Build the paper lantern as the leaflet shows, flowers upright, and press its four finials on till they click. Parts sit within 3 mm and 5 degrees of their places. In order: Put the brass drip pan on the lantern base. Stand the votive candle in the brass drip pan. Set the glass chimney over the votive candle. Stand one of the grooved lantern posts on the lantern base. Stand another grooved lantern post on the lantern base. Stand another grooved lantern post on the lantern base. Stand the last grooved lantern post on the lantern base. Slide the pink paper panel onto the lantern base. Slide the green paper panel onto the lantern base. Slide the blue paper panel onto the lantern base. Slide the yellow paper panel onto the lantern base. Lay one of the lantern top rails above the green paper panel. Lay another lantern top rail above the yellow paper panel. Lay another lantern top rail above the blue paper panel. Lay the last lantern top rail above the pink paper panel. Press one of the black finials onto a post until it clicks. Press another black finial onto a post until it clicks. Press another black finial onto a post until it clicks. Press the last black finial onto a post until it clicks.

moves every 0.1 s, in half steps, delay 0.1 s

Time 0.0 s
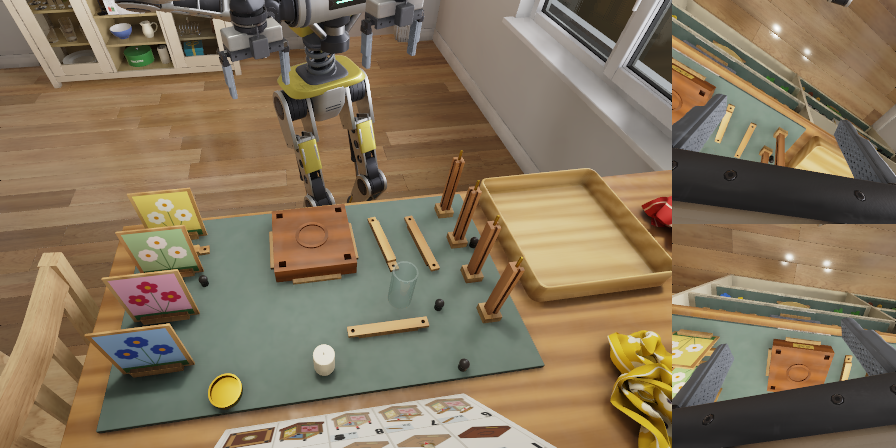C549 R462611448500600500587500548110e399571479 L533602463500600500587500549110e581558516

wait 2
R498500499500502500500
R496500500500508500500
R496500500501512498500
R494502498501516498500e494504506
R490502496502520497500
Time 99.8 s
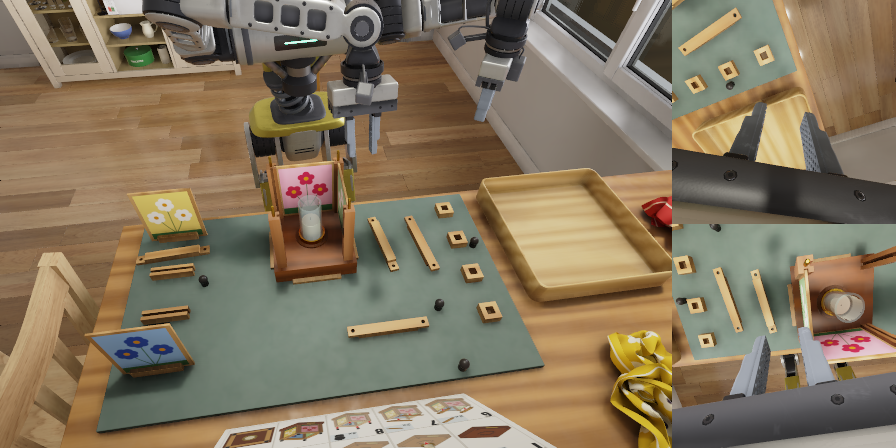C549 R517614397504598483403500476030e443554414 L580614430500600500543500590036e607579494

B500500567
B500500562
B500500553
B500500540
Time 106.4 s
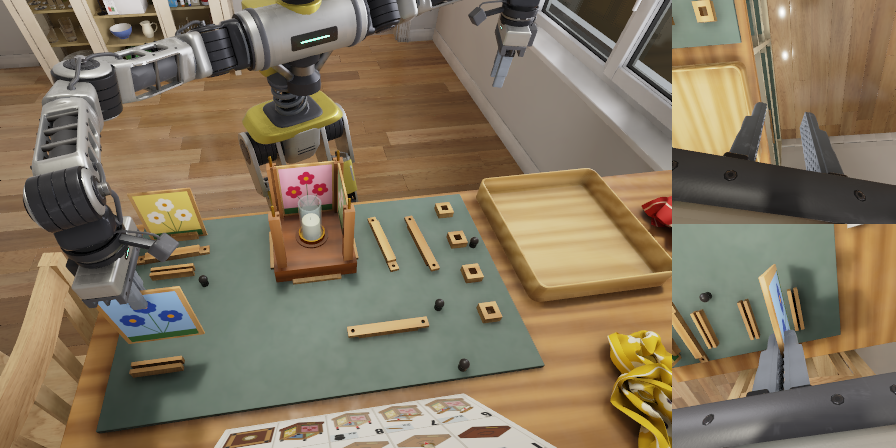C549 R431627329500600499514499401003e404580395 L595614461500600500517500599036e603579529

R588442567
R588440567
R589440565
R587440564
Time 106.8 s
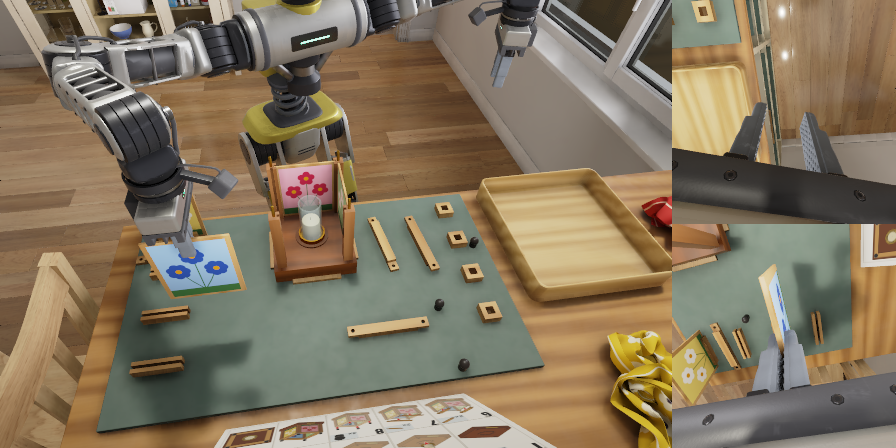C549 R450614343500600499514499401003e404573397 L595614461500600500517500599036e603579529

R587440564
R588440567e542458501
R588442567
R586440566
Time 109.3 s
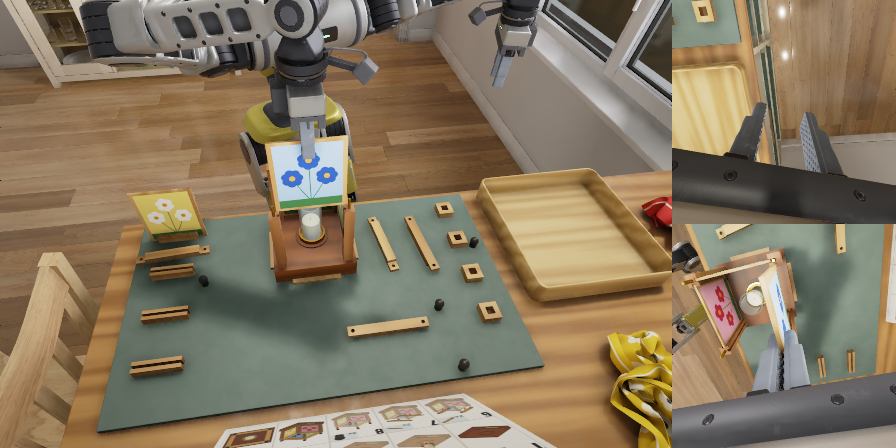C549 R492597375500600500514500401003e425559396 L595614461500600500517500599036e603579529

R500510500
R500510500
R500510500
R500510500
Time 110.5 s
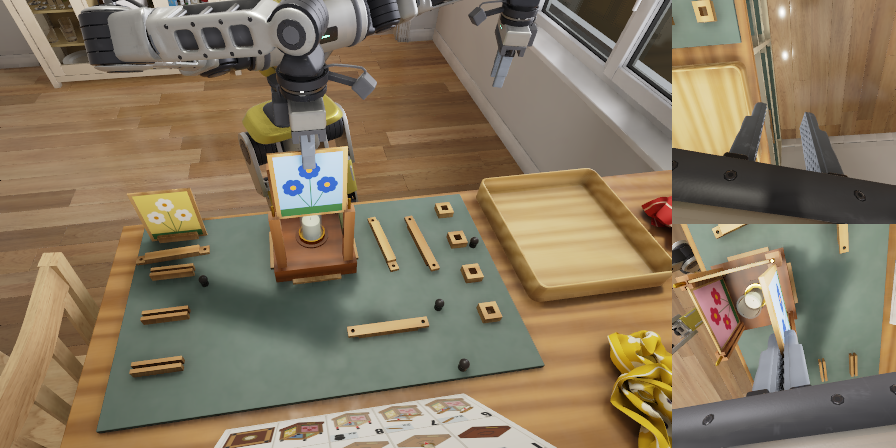C549 R492602375500600500514500401003e424561395 L595614461500600500517500599036e603579529

R500552500
R500564500
R500568500e493520493
R500570500
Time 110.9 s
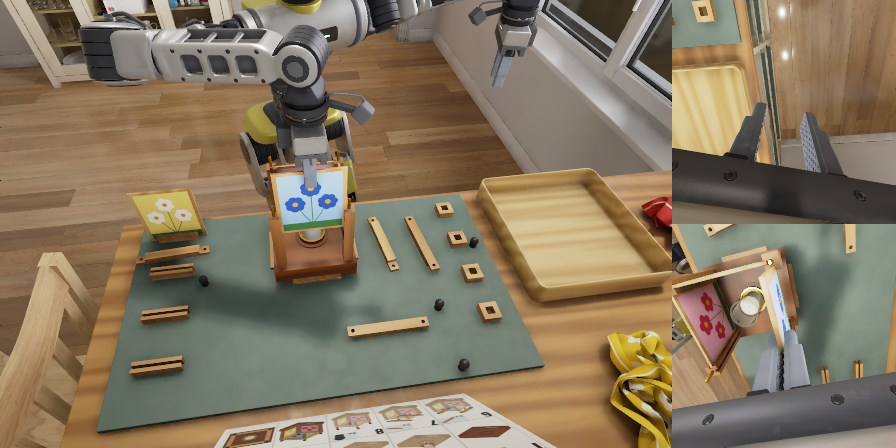C549 R492615375500600500514500401003e423565394 L595614461500600500517500599036e603579529

R500568500
R500568500
R500566500
R500562500
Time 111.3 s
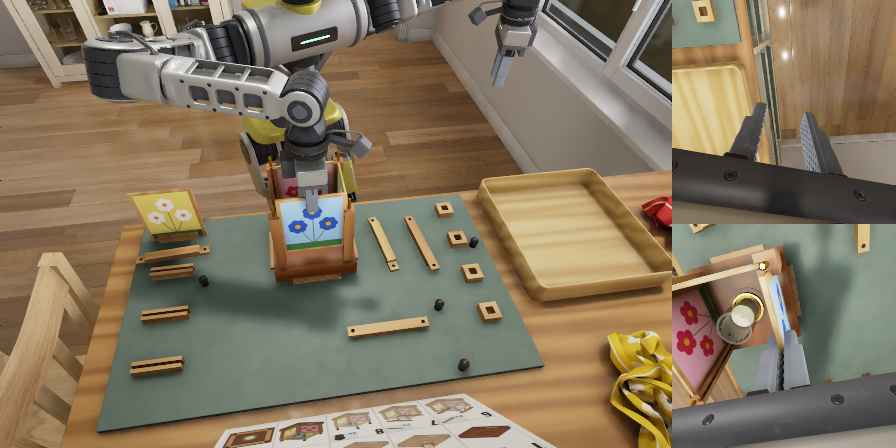C549 R492629375500600500514500401003e422570392 L595614461500600500517500599036e603579529

R500546500
R500528500
R500512500
hold
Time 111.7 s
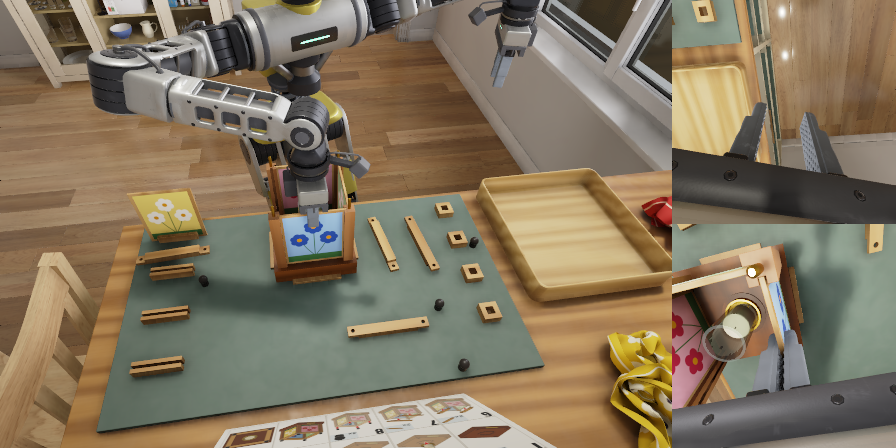C549 R492638375500600500514500401003e422575390 L595614461500600500517500599036e603579529

hold
R500502500500500500517
hold
R500500500
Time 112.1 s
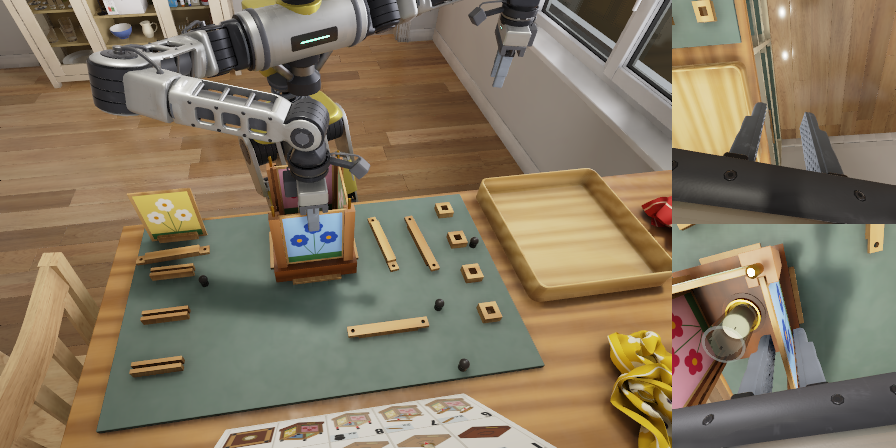C549 R492639375500600500514500401020e422575390 L595614461500600500517500599036e603579529

hold
R500492500
R500478500
R500458500
R500440500e501470510
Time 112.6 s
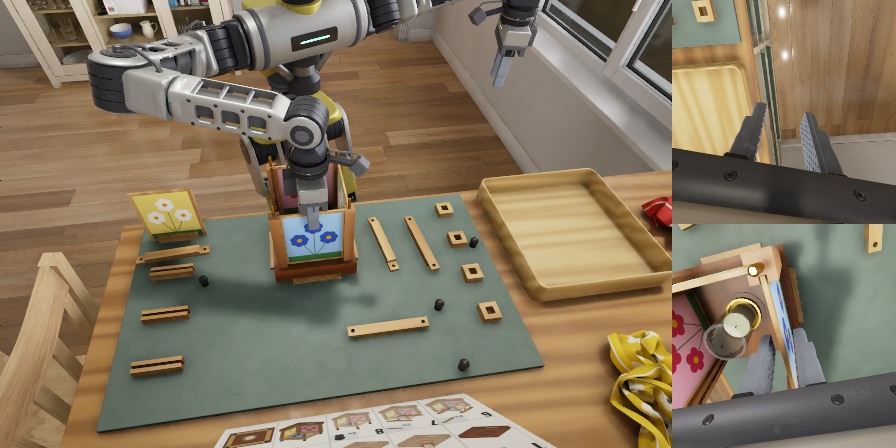C549 R492636375500600500514500401020e422574390 L595614461500600500517500599036e603579529

R500426500500500500510
R500418500
R500428500
R500450500
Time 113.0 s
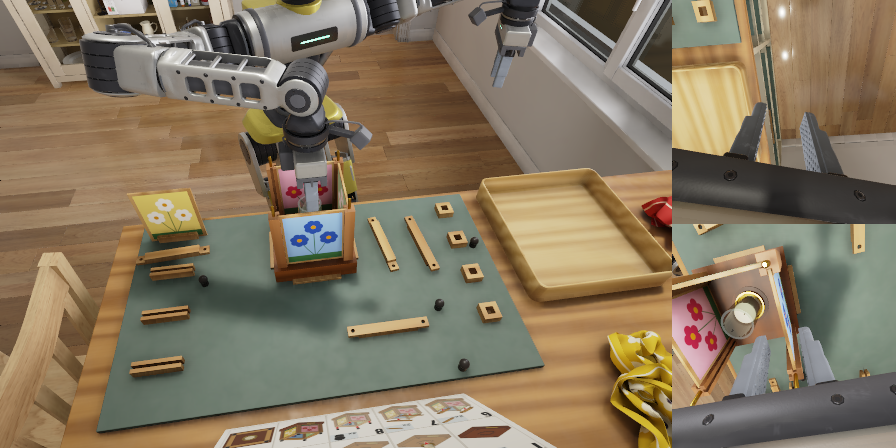C549 R492621375500600500514500401030e422568393 L595614461500600500517500599036e603579529

R500472500
R500488500
hold
hold
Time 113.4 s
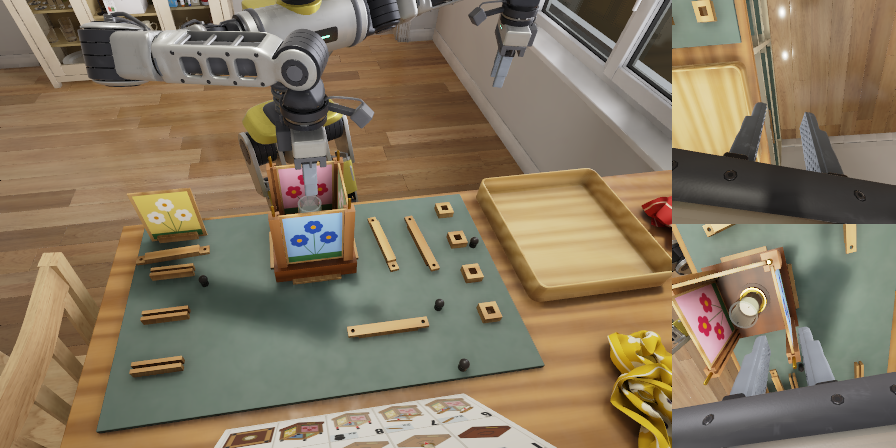C549 R492614375500600500514500401030e422565394 L595614461500600500517500599036e603579529

B500500499
B500500494
B500500484
B500500471
L498500499 B500500460
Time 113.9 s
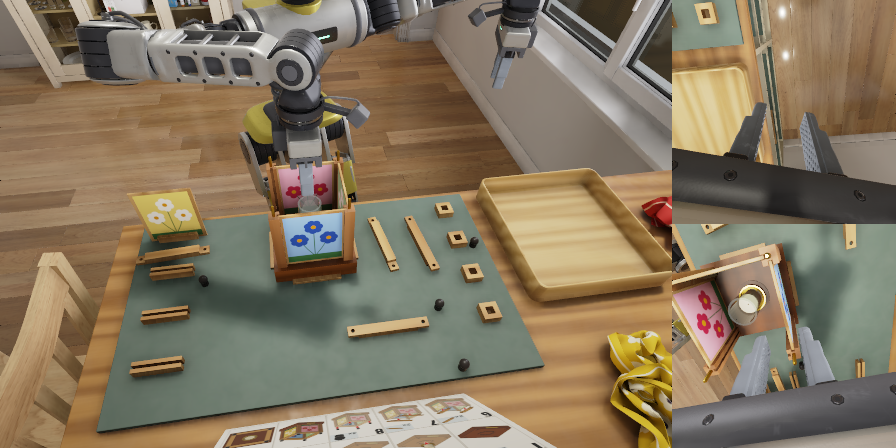C549 R489614375500600500512500401030e420565395 L594614458500600500519500598036e604579527

R498500499500502500500 L499500497 B500500450
L499500497 B500500441
R497500501 B500500434
B500500429
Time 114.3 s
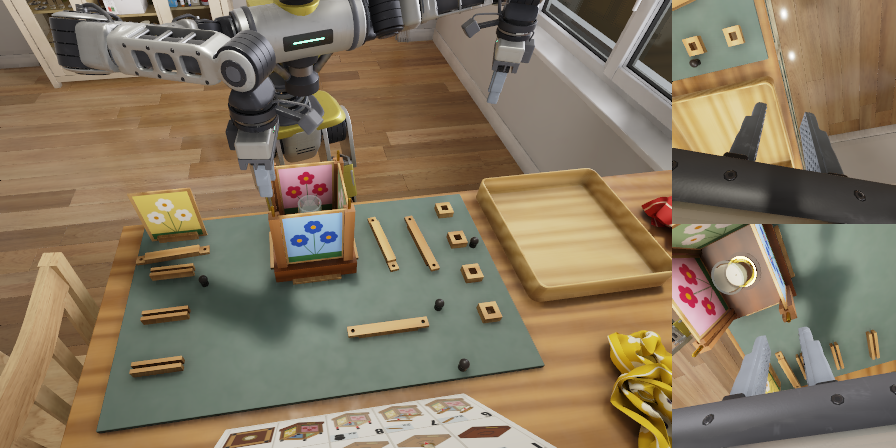C549 R471614374500600500496500400030e405565404 L587614441500600500533500594036e606579508

B500500425
B500500422
L498500499 B500500422
B500500424
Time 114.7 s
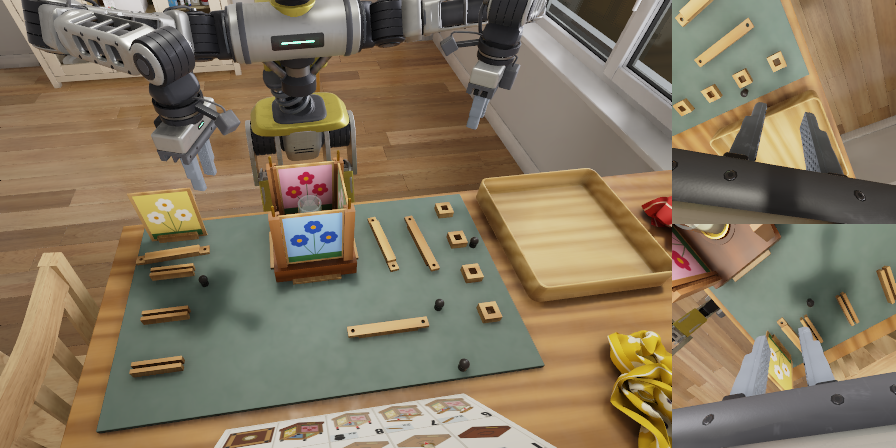C549 R443614379500600500474500403030e386565423 L571614418500600500553500585036e605579478

B500500428
L502500501 B500500434
B500500441
B500500450
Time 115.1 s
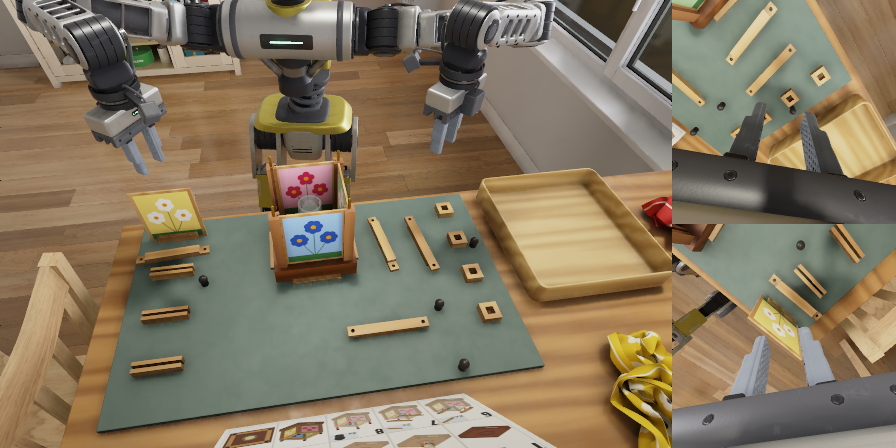C549 R417614389500600500454500411030e371565445 L551614400500600500570499571036e597579451

B500500459
R501500498 L502500501 B500500470
B500500482
R503500499 L502500501 B500500493
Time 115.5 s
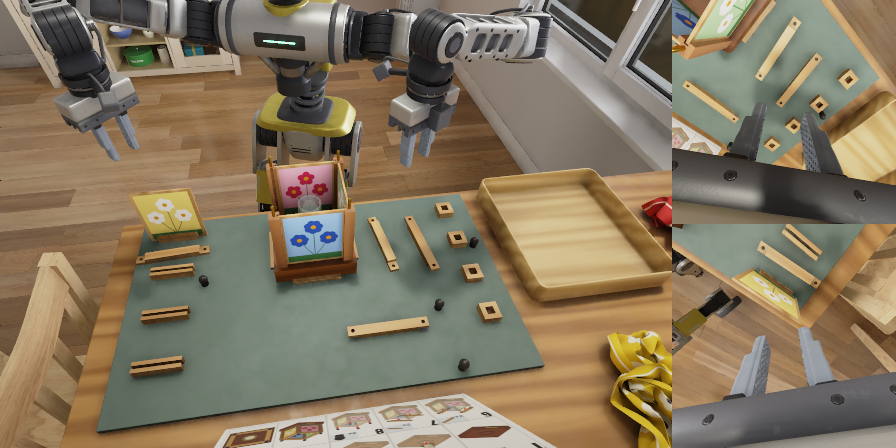C549 R403614398500600500443500418030e365565459 L538614391501600500579499561036e590579436

R503500499 L502500501
L502500501
hold
hold
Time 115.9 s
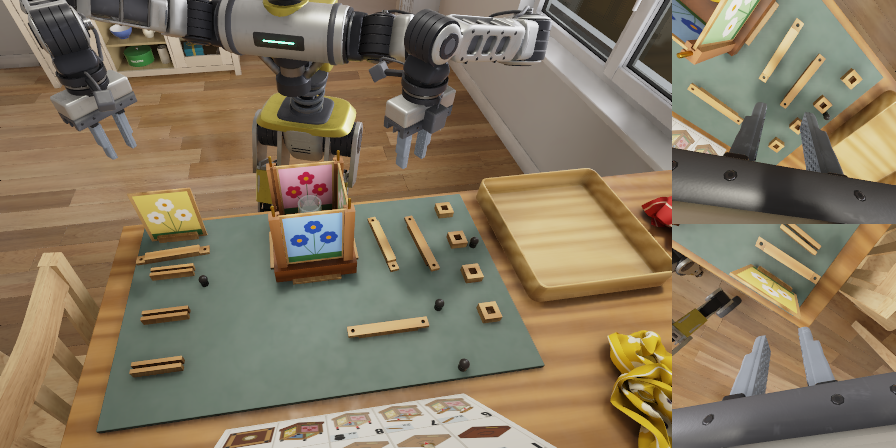C549 R403614399500600500442500419030e365565460 L537614391500600500580500561036e590579435

R503496499498492499500 L497508501502504501506
R507498500498480496500 L494524501503510502500
R513518499497466493500 L491556504505514503500
R517540499495452490500 L488586504507518504500
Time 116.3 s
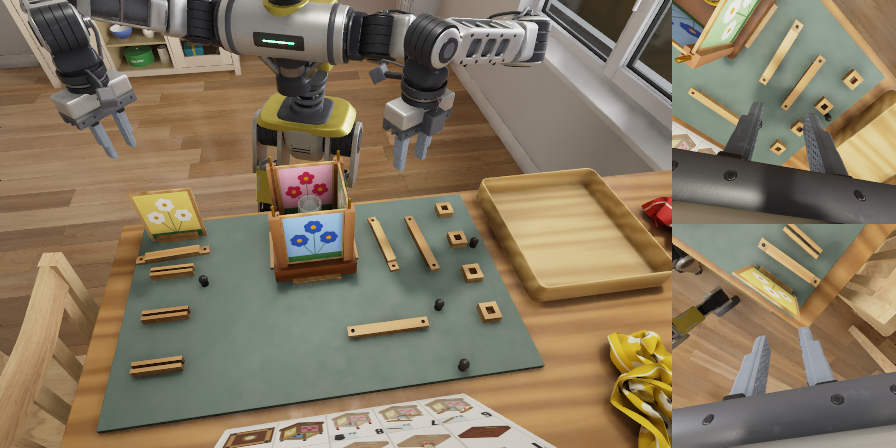C549 R403613398501600499448500415030e365566460 L536616391500600501582500558042e590580435

R521554501496444488500 L486604503508520505500
R521558501497442486500 L485612505510522506500
R521560501499444487500 L487616506510522506500e494524487
R518558502499450487500 L487614506508522505500e492518486
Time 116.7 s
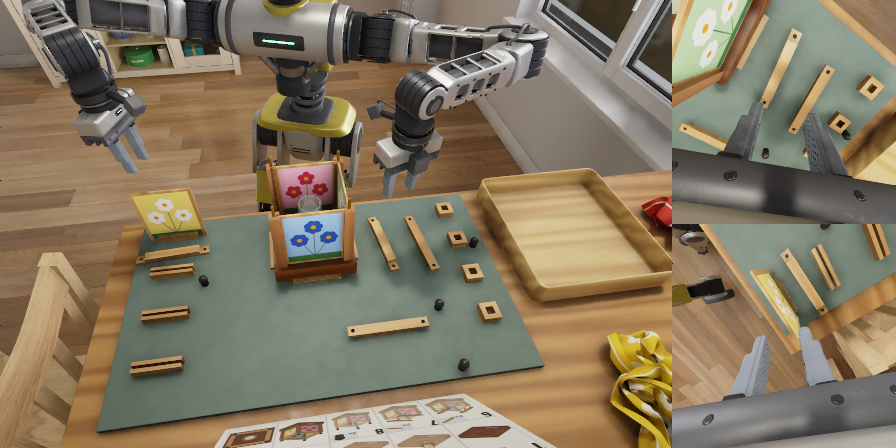C549 R408624399510599499484500401030e362573459 L533637392497600508589499545042e590586434

R513550501499464490500e497524493 L487610506507522504500
R507538500500478496500 L488604504508520503500
R504520500 L491580504506514502500
L496554502503508502500
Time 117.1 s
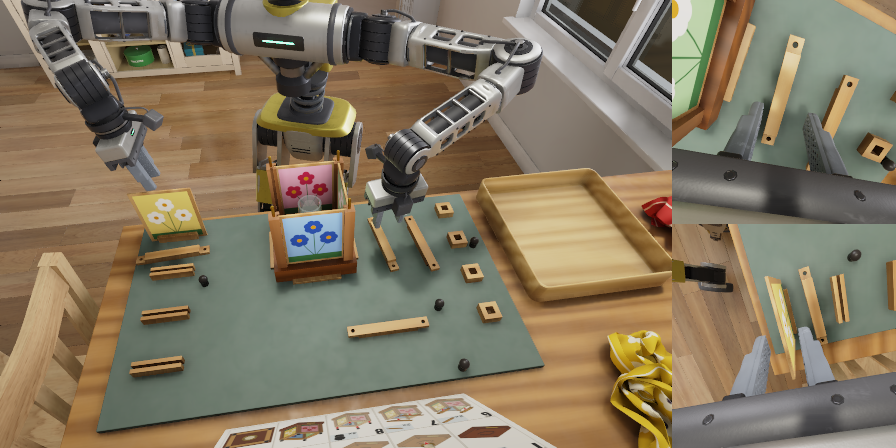C549 R410635399517599502513500401030e361579458 L530661393496599515595499530042e587590429

L499526502
L500508500
hold
hold
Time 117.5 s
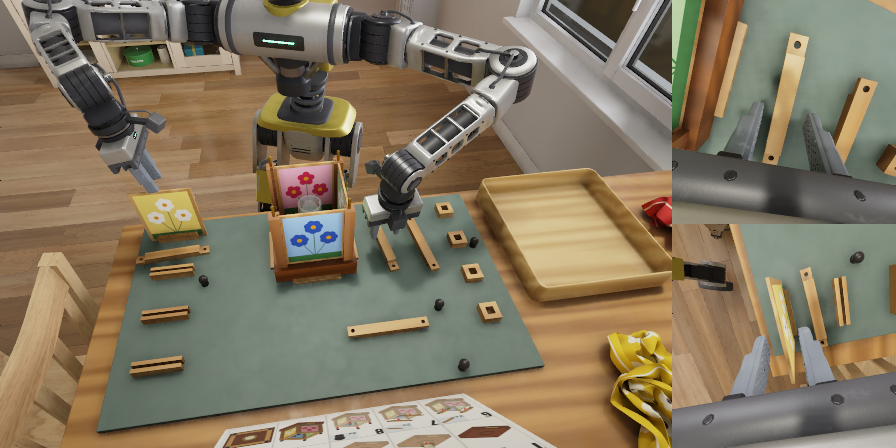C549 R411635399517599502513500401030e361579457 L530669393495598517596500526042e586592427

hold
R500518500
R500536500501500498500
R500550500
R500552500
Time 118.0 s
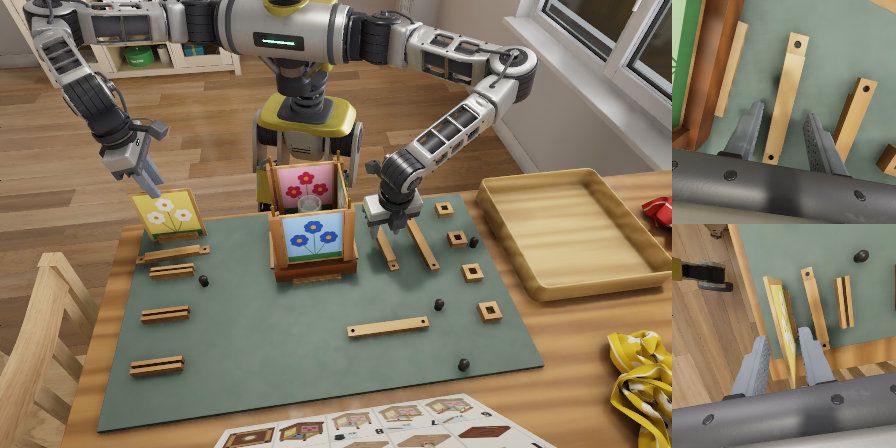C549 R411640399517598503513500401030e361581457 L530669393495598517596500527042e586592427

R500540500
R500524500
R500512500
hold
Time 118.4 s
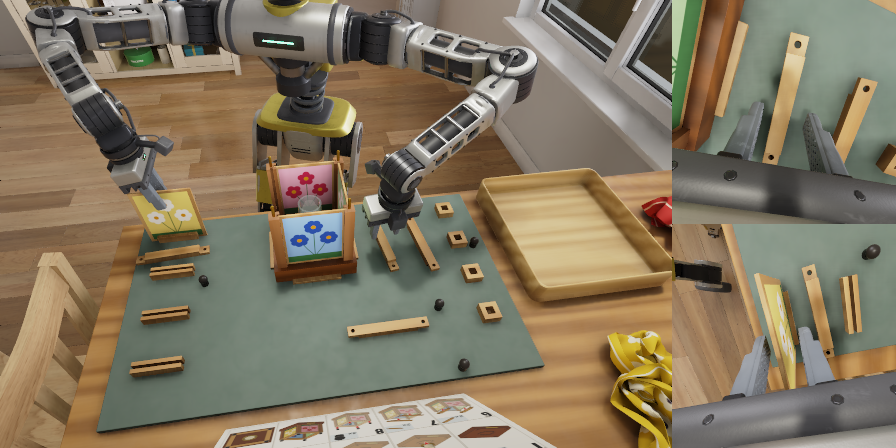C549 R411648399517598503513500401030e361584456 L530669393495598517596500527042e586592427

R500500500
R500498500500498500470
hold
hold
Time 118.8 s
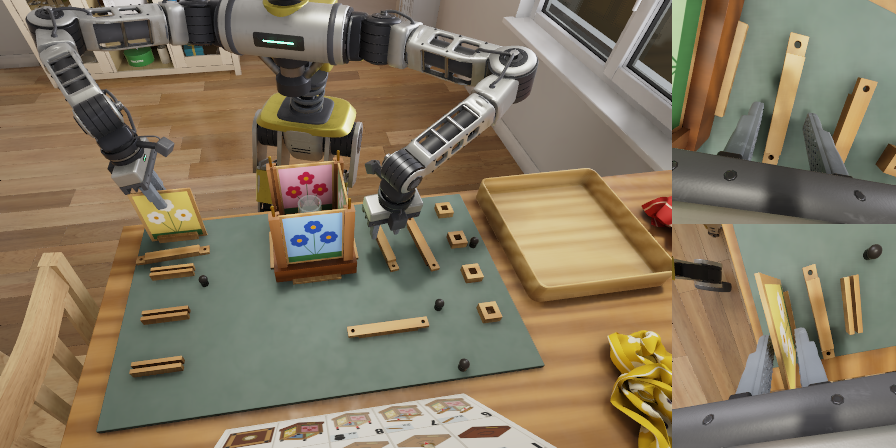C549 R411648399517598503514500401007e360585456 L530669393495598517596500527042e586592427

hold
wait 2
R500484500
R500464500
R503446499500502500500
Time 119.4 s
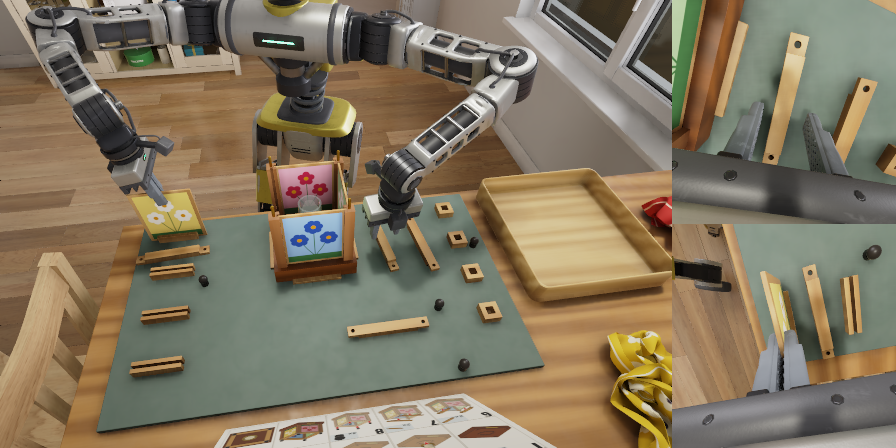C549 R411647399517598503514500401003e361584457 L530669393495598517596500527042e586592427

R508436498500506500500
R527434495500520500500e512464496
R550438491500536500500e522458488
R564442488500546500500
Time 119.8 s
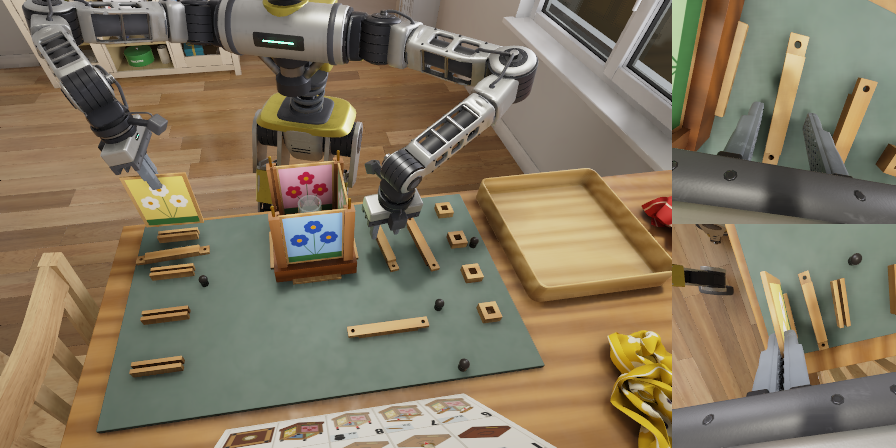C549 R413634398518598501507500400003e362579457 L530669393495598517596500527042e586592427

R570446487500550500500
R571446488498552499500
R571446488498552499500
R571446488500552500500
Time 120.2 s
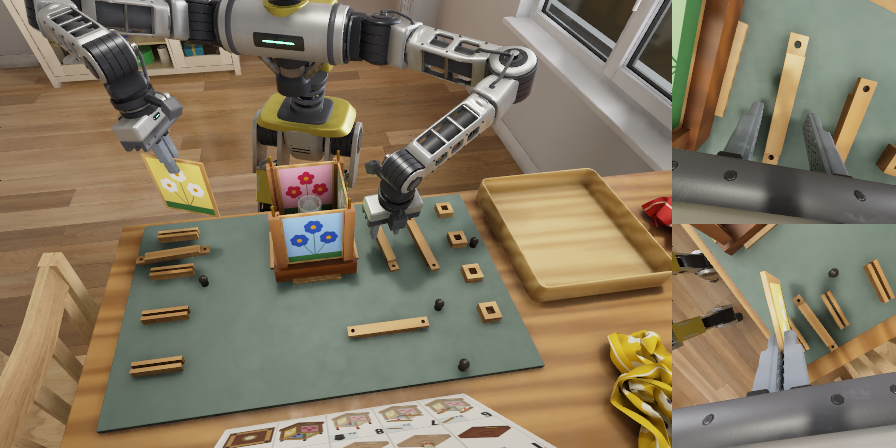C549 R428622396517598495471500404003e369570452 L530669393495598517596500527042e586592427

R571446488500552500500e558450480
R571446488500552500500e562448485
R569446489500552500500
R569448489498552499500
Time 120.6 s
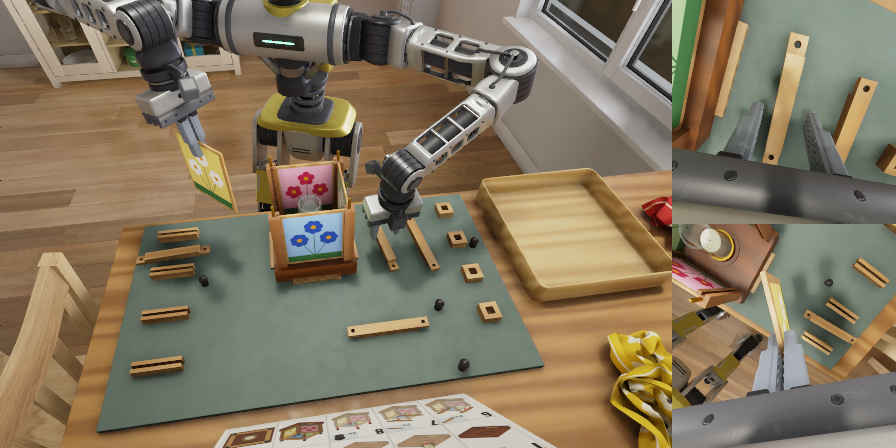C549 R443610393513599489437500422003e382559447 L530669393495598517596500527042e586592427

R570448487498554499500
R571446488500554500500
R570446490500552500500
R565452491498548499500
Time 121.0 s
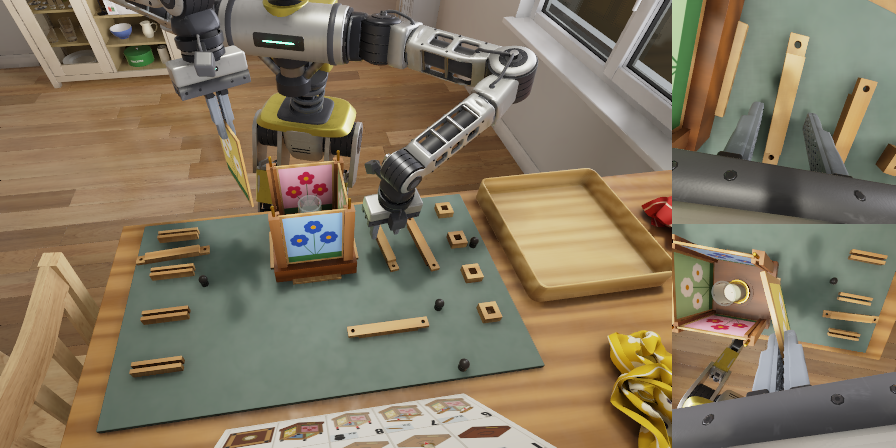C549 R458599391508599485412500453003e398550445 L530669393495598517596500527042e586592427

R557462491498542499500
R539486494500530500500
R524506496500518500500
R509510496
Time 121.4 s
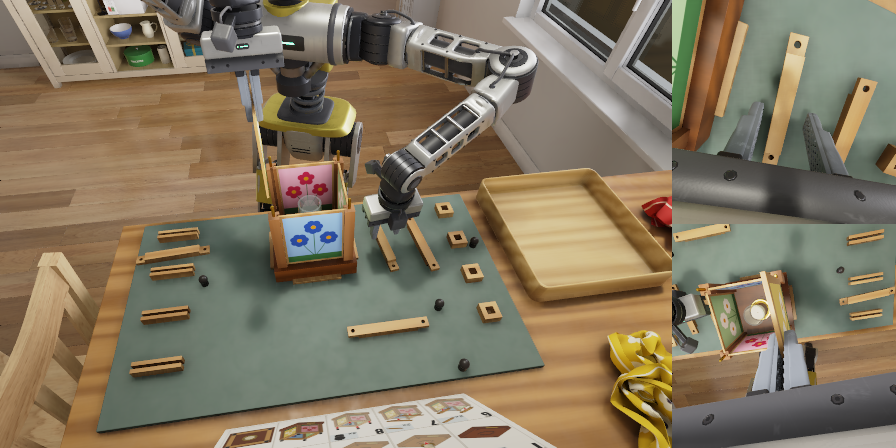C549 R471591389503598483402500482003e413546444 L530669393495598517596500527042e586592427

R503504499498502499500
hold
R500500500500500500500
hold
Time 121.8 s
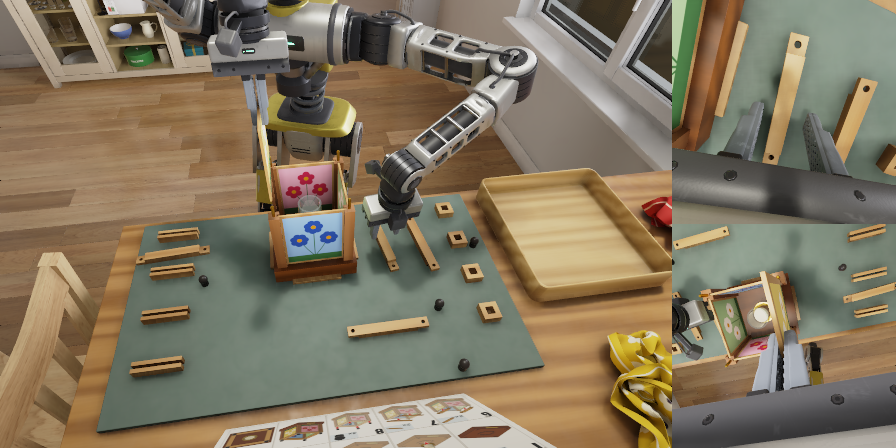C549 R472592389502598482401500486003e415546444 L530669393495598517596500527042e586592427

hold
hold
R500504500
R500508500
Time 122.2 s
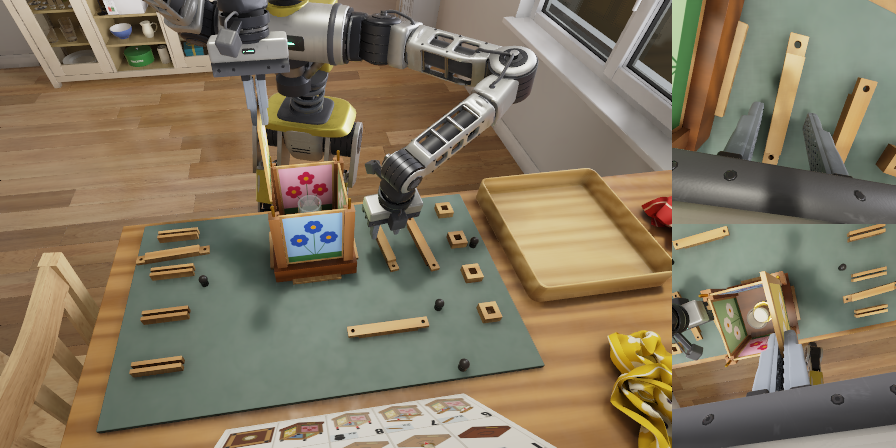C549 R472592389502598482401500486003e415547444 L530669393495598517596500527042e586592427

R498510499
R500510500
R500510500
R500510500
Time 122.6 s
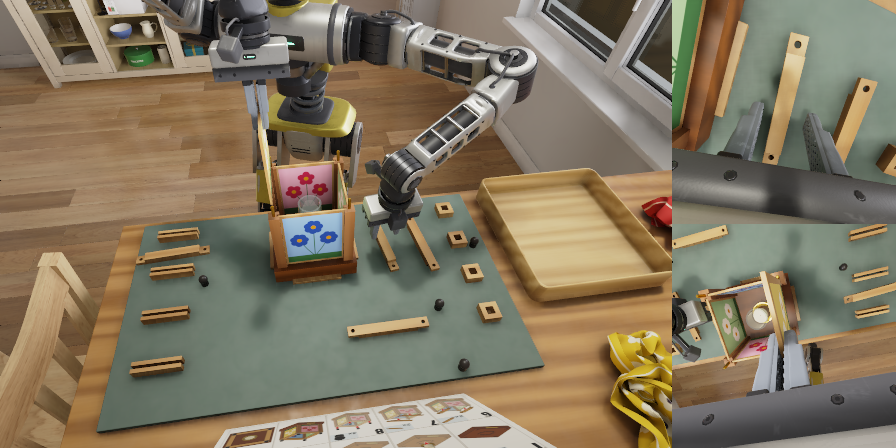C549 R472595389502598482401500486003e414547443 L530669393495598517596500527042e586592427

R499510502
R500510500
R500510500
R500512500
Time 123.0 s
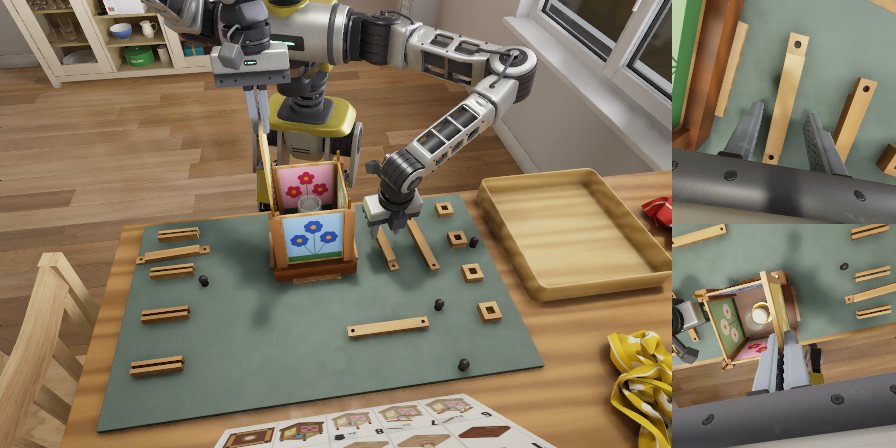C549 R472597389502598482401500486003e414548443 L530669393495598517596500527042e586592427

R500510500
R500510500
R500510500
R500510500
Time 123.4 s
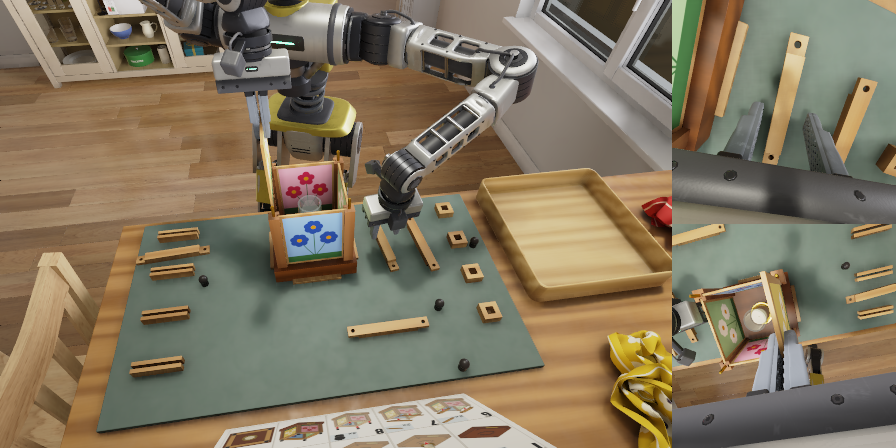C549 R472599389502598482401500486003e413548443 L530669393495598517596500527042e586592427

R500510500
R500510500
R500510500e502498501
R500510500e502498501
